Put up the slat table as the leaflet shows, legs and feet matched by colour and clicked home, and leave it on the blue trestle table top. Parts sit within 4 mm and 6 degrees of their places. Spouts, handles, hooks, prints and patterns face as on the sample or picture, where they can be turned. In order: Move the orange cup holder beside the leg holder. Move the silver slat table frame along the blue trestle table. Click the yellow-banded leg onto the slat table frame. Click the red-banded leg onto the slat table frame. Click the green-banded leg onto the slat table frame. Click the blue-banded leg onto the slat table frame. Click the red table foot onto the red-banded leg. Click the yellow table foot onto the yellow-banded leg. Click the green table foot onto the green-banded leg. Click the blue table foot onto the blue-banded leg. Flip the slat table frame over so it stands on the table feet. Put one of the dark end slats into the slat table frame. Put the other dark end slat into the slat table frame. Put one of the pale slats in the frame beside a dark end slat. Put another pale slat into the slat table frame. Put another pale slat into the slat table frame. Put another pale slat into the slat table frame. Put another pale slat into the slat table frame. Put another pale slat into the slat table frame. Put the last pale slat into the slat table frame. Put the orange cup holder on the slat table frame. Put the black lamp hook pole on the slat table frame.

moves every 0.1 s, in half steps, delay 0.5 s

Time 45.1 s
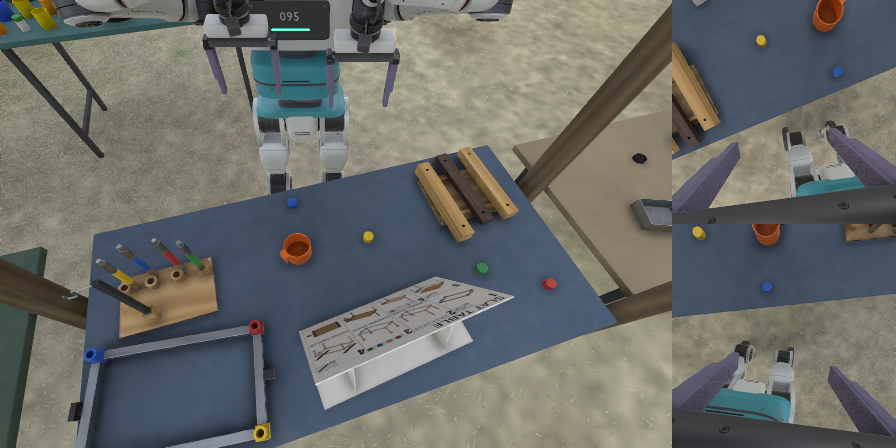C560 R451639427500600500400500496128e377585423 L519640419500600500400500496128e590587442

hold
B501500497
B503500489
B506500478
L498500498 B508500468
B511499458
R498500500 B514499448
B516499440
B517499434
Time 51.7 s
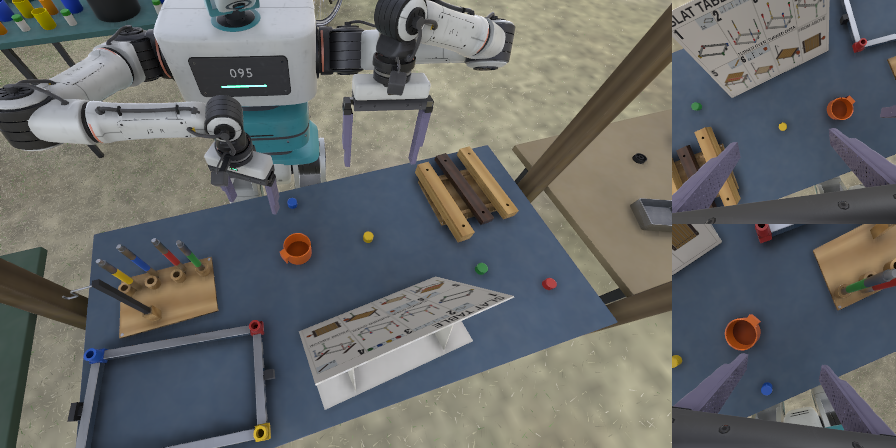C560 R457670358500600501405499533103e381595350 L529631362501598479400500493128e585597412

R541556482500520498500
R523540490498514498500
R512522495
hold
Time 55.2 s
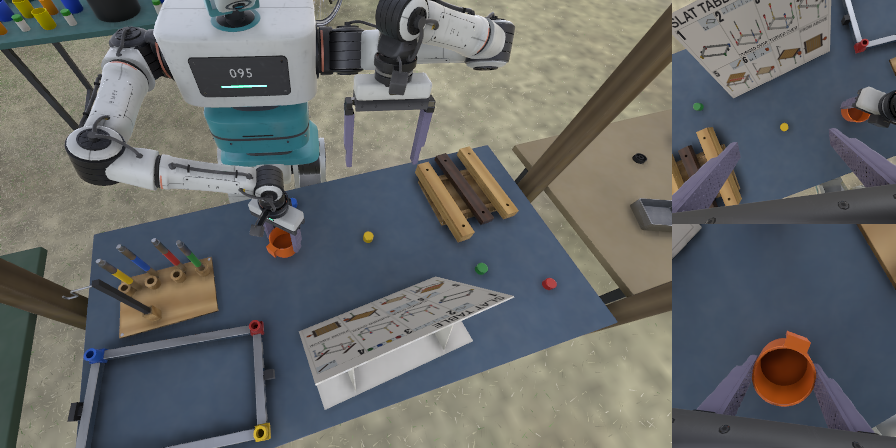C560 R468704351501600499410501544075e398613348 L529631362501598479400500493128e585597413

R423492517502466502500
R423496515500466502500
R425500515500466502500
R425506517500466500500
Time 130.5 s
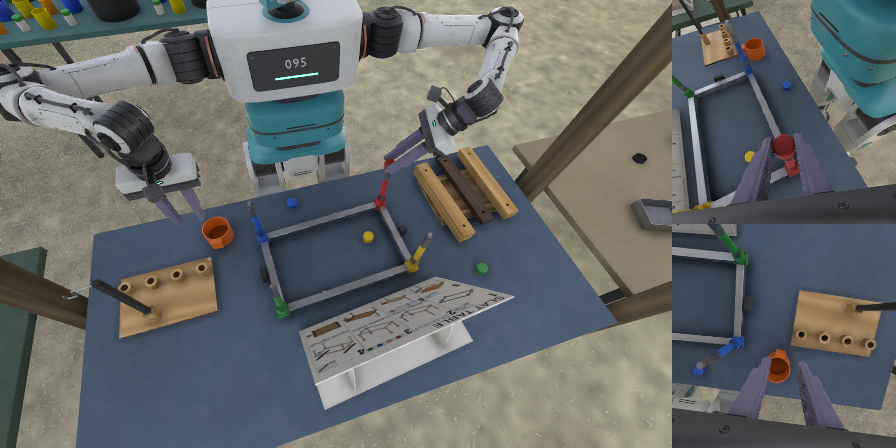C560 R423658341500600500404500471038e358603375 L540665388436577496496502600029e612614460

hold
hold
hold
hold
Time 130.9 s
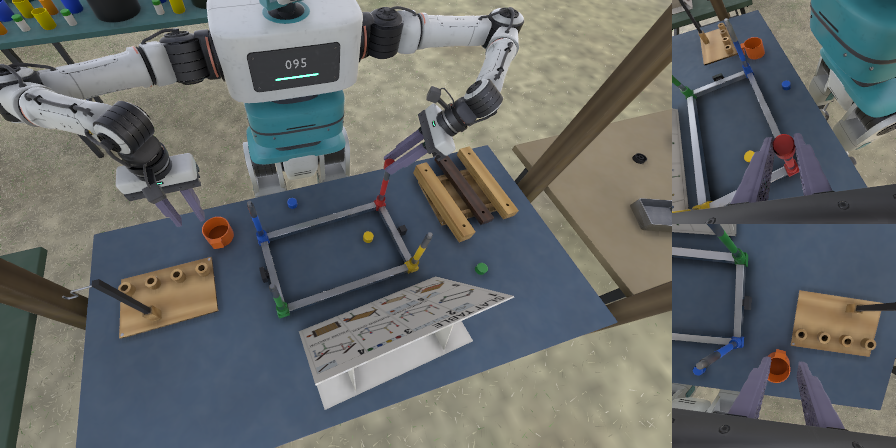C560 R424658341500600500404500471038e358603375 L540665388437577497496501600029e612614460

hold
L500494500
L500486500
L500476500
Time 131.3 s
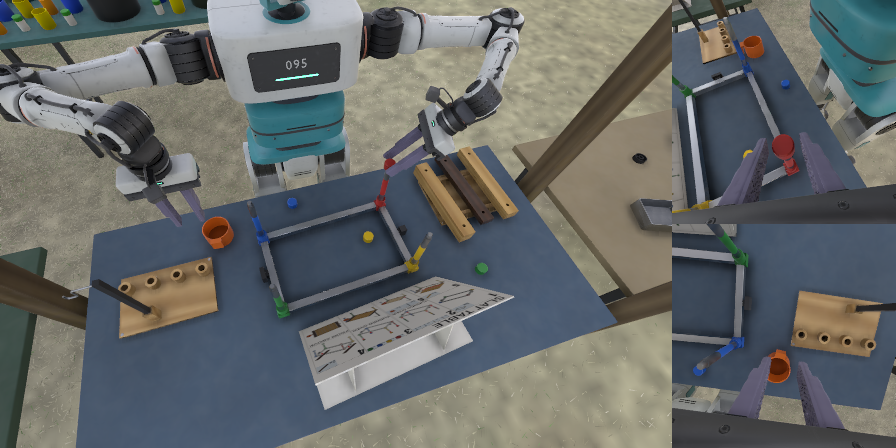C560 R424658341500600500404500471038e358603375 L540665389438578497496501600052e612614460

L498468496500500498500
L484466479501496490500
L468470461503490484500
L457488446502486478500
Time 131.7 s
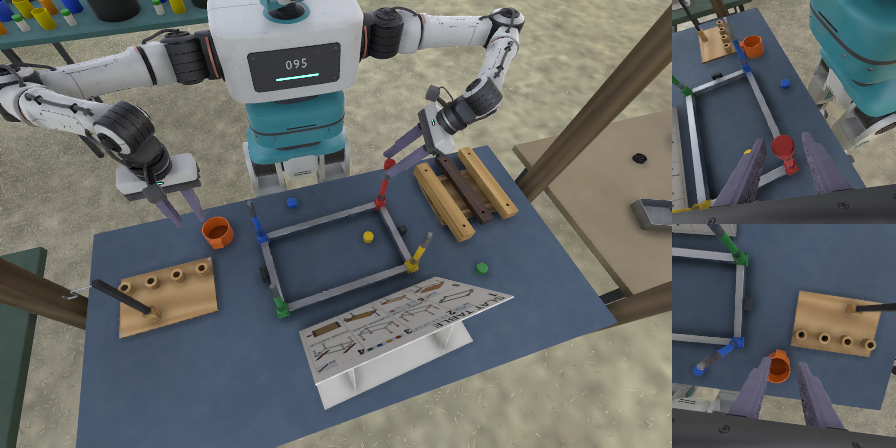C560 R424658341500600500404500471038e358603375 L540664389438578497496501600052e612614459

L456512434502486476500
L465546431504486476500e480484391
L478574434504486476500e475494404
L489590443502488478500
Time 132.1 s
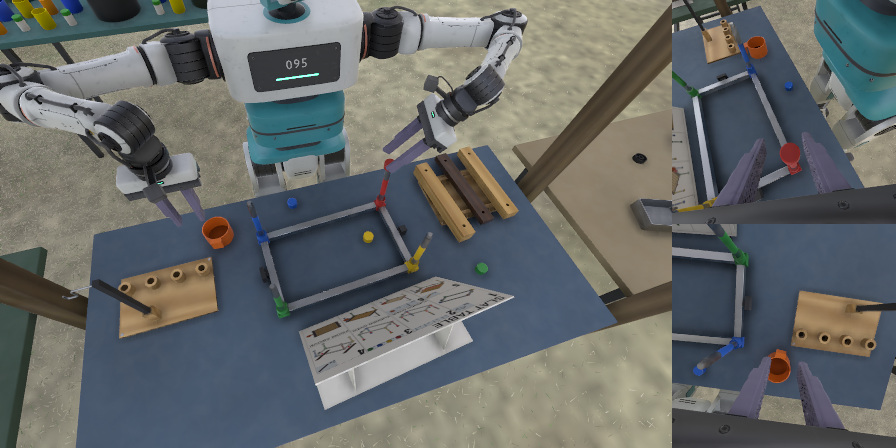C560 R424658341500600500404500471038e358603375 L538657386442581496494501600052e613613456

L496598452502490482500
L502602462503490484500
L505606471503490484500
L508604483503492484500e476528460
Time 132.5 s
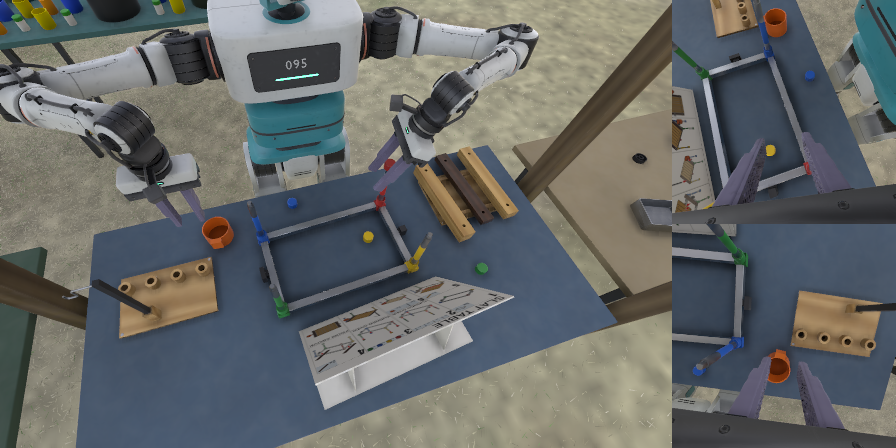C560 R424658341500600500404500471038e358603375 L529663372459591493484500599052e610610433

L509596491503492486500e479526468
L510572497501494490500
L506548503501496494500
L504524502
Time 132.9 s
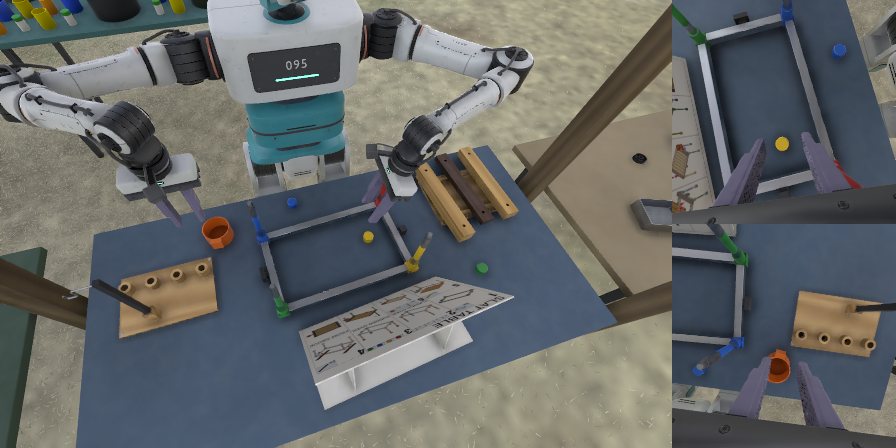C560 R424658341500600500404500471038e358603375 L528684362473596493477500597052e604614417

L502508500500500498500
hold
hold
L500512502
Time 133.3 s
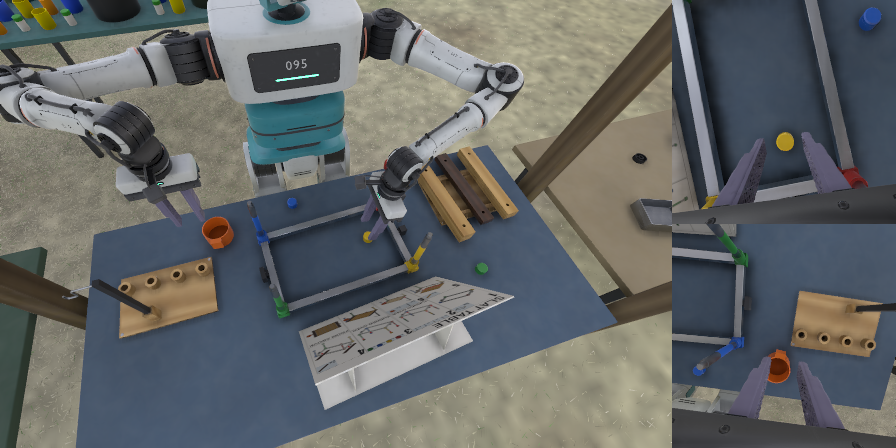C560 R424658341500600500404500471038e358603375 L530702360482598494472500596052e600620410

L502528502
L502540502
L502544500
L500536500
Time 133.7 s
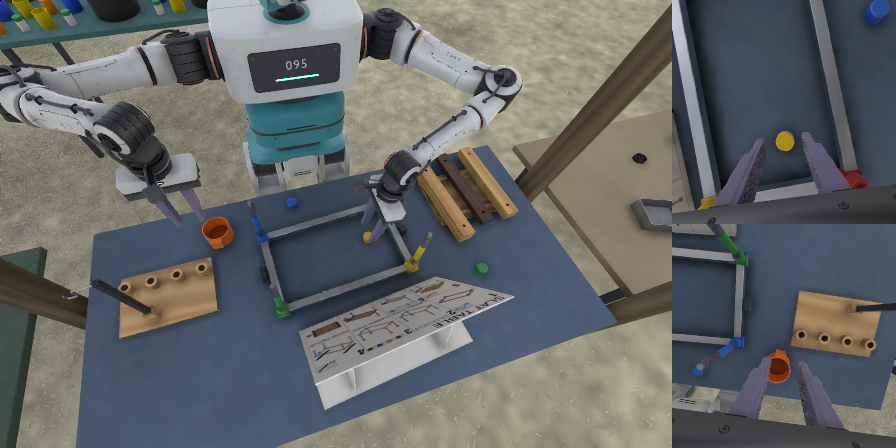C560 R424658341500600500404500471038e358603375 L530704360483598494471501596052e599621410

L500524500
L500512500
hold
hold
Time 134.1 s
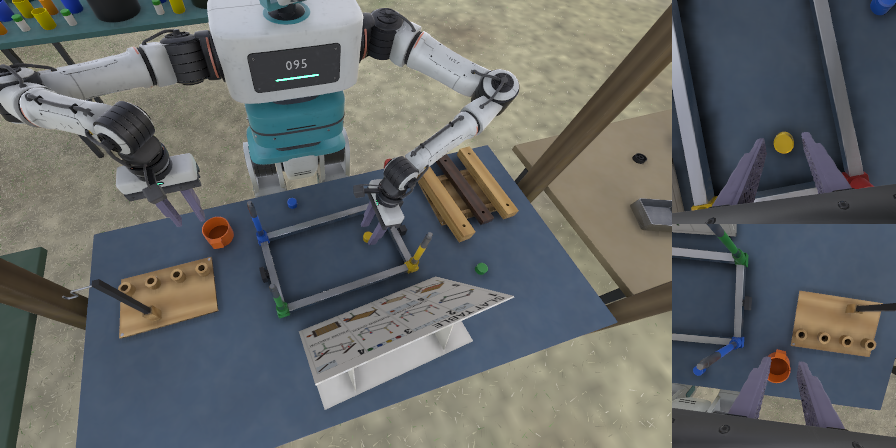C560 R424658341500600500404500471038e358603375 L531711361483598495471500596052e599624409

hold
L500500500500500500460
L500500500500500500460
L500500500500500500460
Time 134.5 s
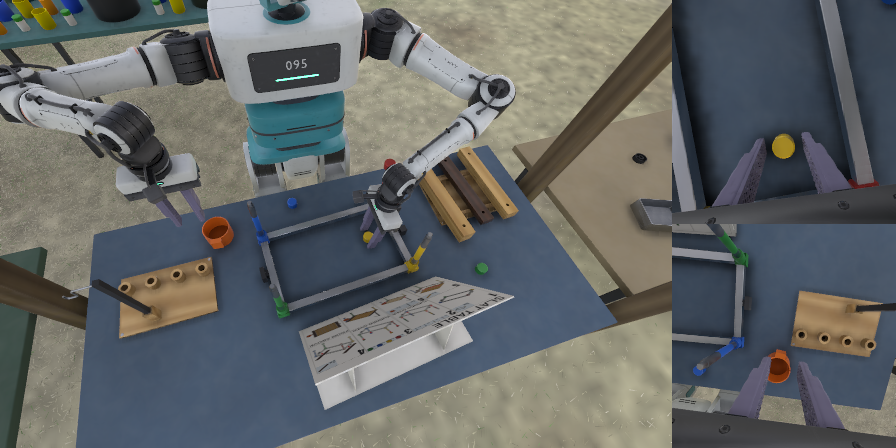C560 R424658341500600500404500471038e358603375 L531715360483598494472500596052e598627409

L500500500500500500463
hold
hold
L500492500
L500482500
